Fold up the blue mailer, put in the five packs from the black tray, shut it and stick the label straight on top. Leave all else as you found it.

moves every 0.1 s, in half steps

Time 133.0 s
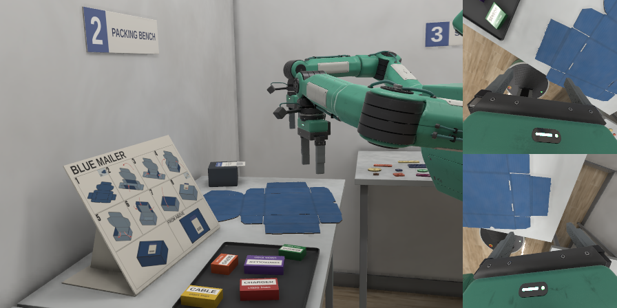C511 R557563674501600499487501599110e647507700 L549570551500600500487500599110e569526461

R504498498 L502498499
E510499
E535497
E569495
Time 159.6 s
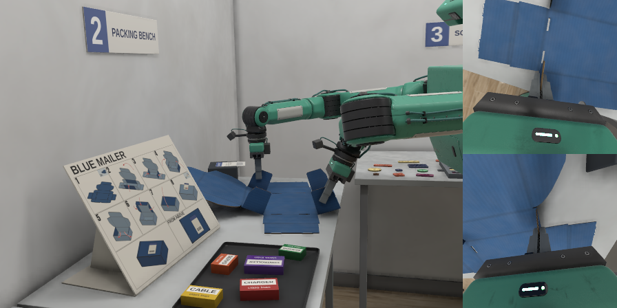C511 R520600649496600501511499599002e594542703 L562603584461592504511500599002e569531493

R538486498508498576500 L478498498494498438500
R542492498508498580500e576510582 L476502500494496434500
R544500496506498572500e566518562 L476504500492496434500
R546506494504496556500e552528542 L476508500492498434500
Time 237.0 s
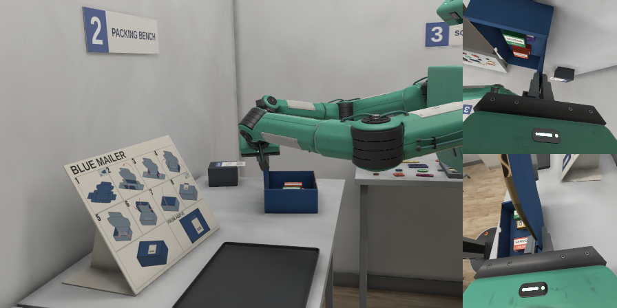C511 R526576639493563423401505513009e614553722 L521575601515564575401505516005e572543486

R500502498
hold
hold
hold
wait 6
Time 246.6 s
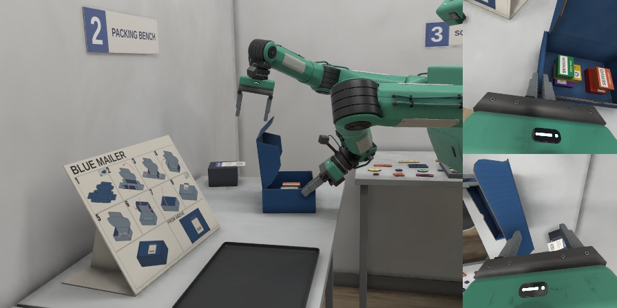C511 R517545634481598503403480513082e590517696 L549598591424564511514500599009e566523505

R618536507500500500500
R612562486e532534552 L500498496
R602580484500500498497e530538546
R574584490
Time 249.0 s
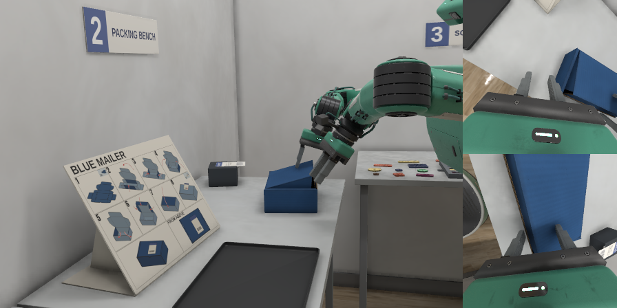C511 R561591630474596504404473513065e605541717 L553581564447585507486483598033e581514470

R514528500496500472500 L484490494508472482497
R504530502498500488497 L482498520506472486500
R500520502500500496500 L484498522506470488497
R502476502 L486496520506470490500
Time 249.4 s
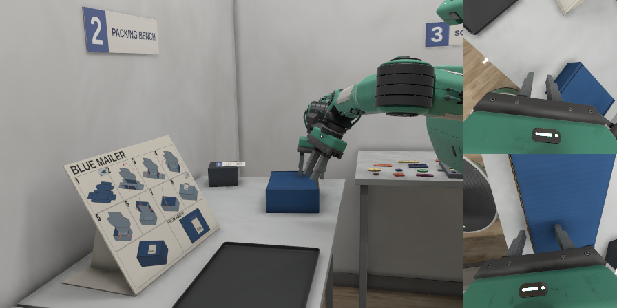C511 R562597630486599502402486513062e604543716 L549579565457590501463481591027e579514473

R502434510502498502497 L486498520506472490497
R502434534504494510500 L486498520506472488500
R502460562506490514497 L486498520506472488497
R502476590508486520500 L486498520506472490500
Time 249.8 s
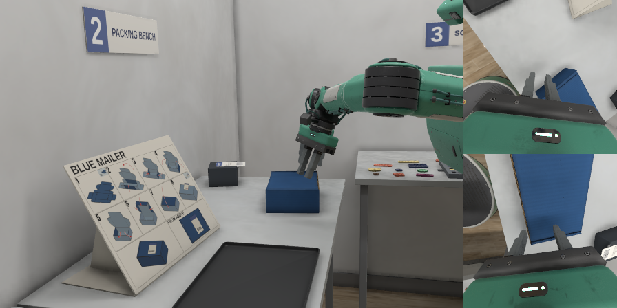C511 R562586638480598504402480508056e609538721 L546579570466594497442482580021e575515480

R502480606510482524497e592484572 L486498520506472490497e486502532
R502480612512480526500e606484572 L486496522506472488500e486502532
R502480610512482526497e614492566 L486496520506472488497e488504526
R502480612512482526500e622498558 L486498520508472488500
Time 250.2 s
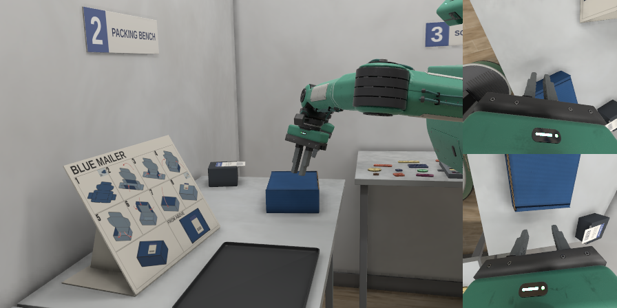C511 R562582661462592507408462493050e632535736 L542579574475597495425484565015e573515486

R498482610512482528497e624496547 L486498520506472488497
R478488604508486534500 L486498520506472490500
R452494596500494540497 L486498520508472490500
R414504570488504544500 L484496518508472488500
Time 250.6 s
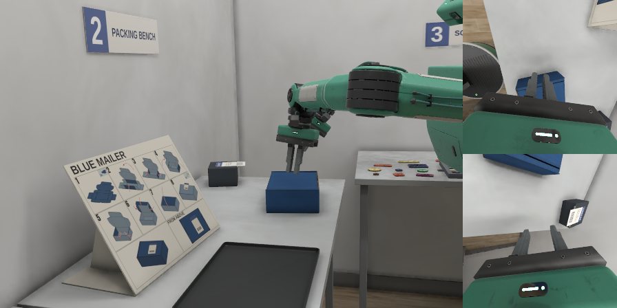C511 R557580684440579506421441482044e657535745 L539579579484599495412488546012e570517491

R384516542480512548497 L484498518506472488500
R376526522478514544500 L484500520506472488500
R380530516480514536497 L484498520506472488500
R388534508488510522500e422534476 L486496520506472490500
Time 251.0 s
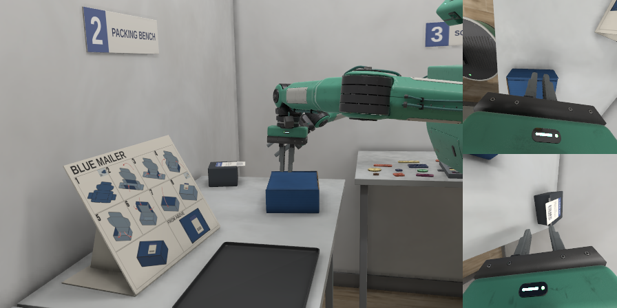C511 R531585692419558503442419499038e652541743 L535579584495600497404496526012e568519497

R402538502494504510497e420528472 L488496518506472490500
R440522496 L494498510504484494500
R480508494
L504496498
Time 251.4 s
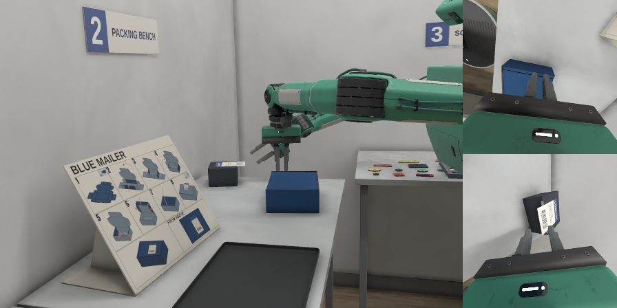C511 R518591693416555503445416502035e642545740 L533579587500600500401500514012e568520500

hold
hold
hold
R498498496 L500500498
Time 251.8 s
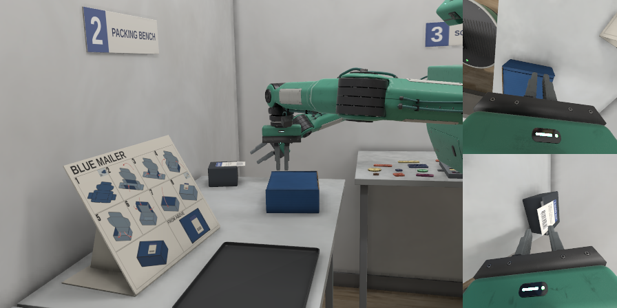C511 R518591693416554503446416502035e642545740 L533578587500600500401500514012e568520500

L500500496
R500498496
hold
hold
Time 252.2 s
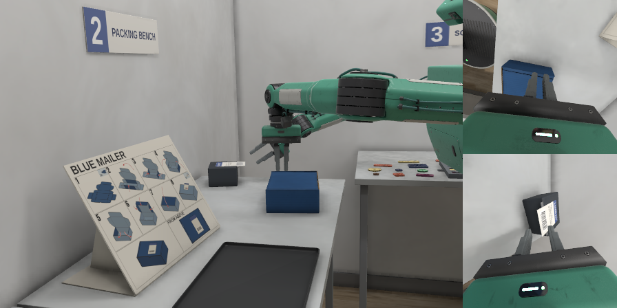C511 R517591692416555503446416502035e641545740 L533579587500600500401500514012e568520500

hold
R482508500500500500497
R462518502
R458516500
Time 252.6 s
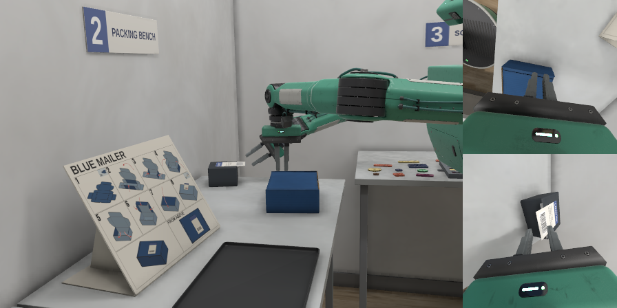C511 R512594693416555503445416502032e638546738 L533579587500600500401500514012e568520500

R464508500
R470502500
R472498500500500500468
R484494498
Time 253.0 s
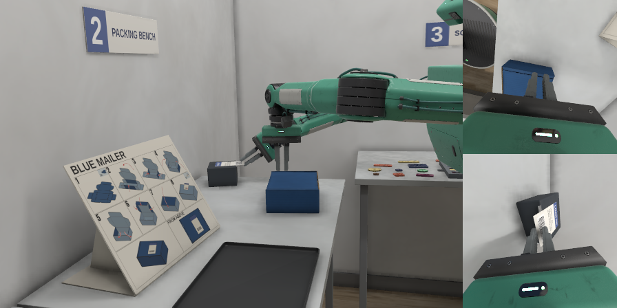C511 R506595693417555503445417502012e633548735 L533578587500600500401500514012e568520500

R490490498
R492498498
R500504498
hold
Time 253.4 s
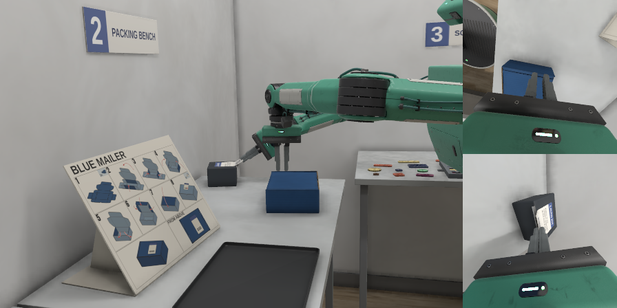C511 R506592693416554503446416502000e633547735 L533578587500600500401500514012e568520500

hold
hold
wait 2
R502504498
R502502498
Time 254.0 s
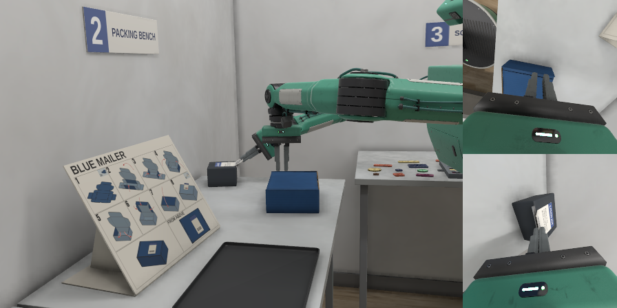C511 R506592693416554503446416502000e633547736 L533579587500600500401500514012e568520500

R504500498
R504498498
R502488496
R500472496
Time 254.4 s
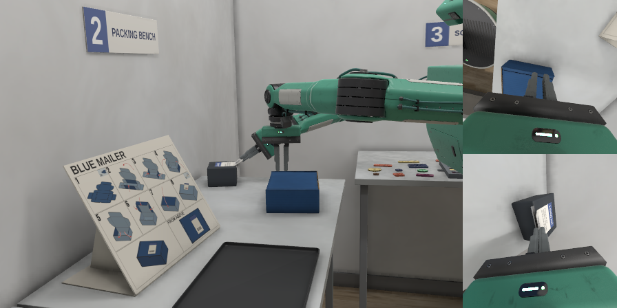C511 R505591693416555503445416502000e633546736 L533579587500600500401500514012e568520500

R498454496500500498500
R498444498
R502432498
R506428498 L502498498
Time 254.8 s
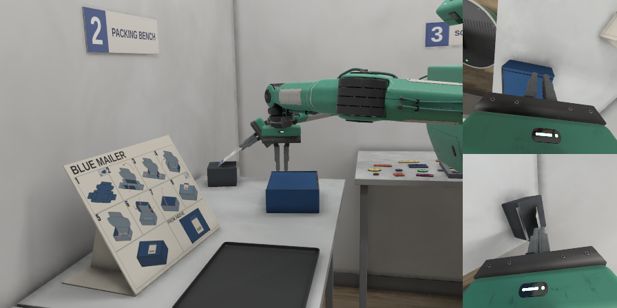C511 R505579693417555503445417502000e633542736 L533578587500600500401500514012e568520500

R506448498
R504478498
hold
hold
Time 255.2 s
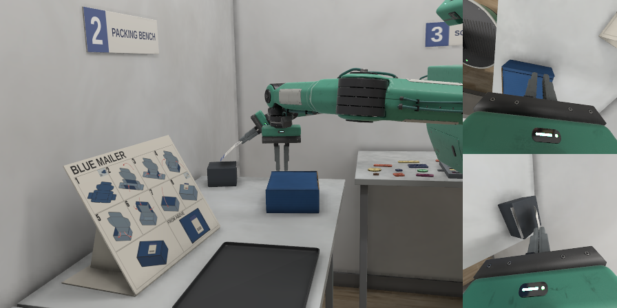C511 R505574693417555503445417502000e633540737 L533578587500600500401500514012e568520500

hold
hold
R506496500
hold
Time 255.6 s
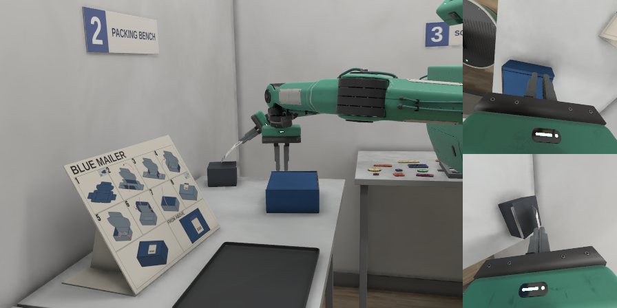C511 R506574694417555503445417502000e633540737 L533578587500600500401500514012e568520500

R504496500
hold
hold
R522496466
R542496434500502500500
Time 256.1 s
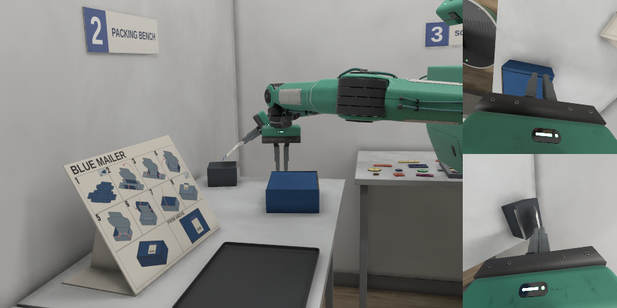C511 R509574689417555503445417502000e634540737 L533579587500600500401500514012e568520500

R550496420500504500500e488502494
R550496420500506500500
R548498422
R548500420500504500500
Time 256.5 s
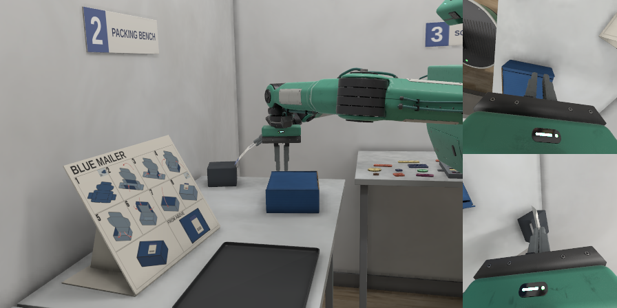C511 R519574672417555506445417504000e631541736 L533578587500600500401500514012e568520500

R548498422500504500500
R550498422500504500500
R548498422500504500500
R548498422500504500500e454508470
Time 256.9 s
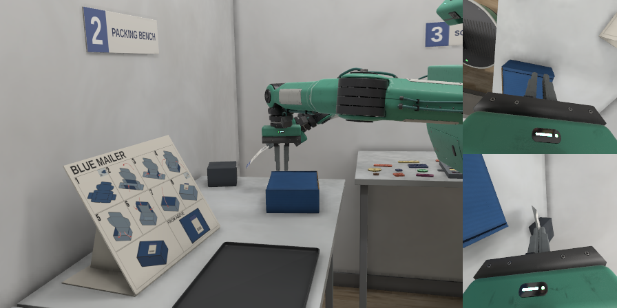C511 R530574656417555509445417506000e624544731 L533578587500600500401500514012e568520500

R548498422500504500500e450504466
R548496422
R548498422500504500500
R548498422
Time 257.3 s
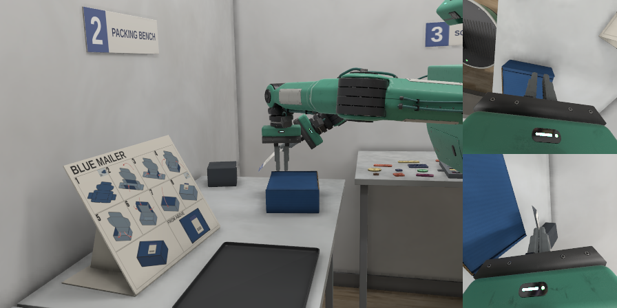C511 R539573641417555511445417507000e613546723 L533578587500600500401500514012e568520500

R548498422500504500500
R548498424500504500500
R544500434500504500500e446510438
R536504446
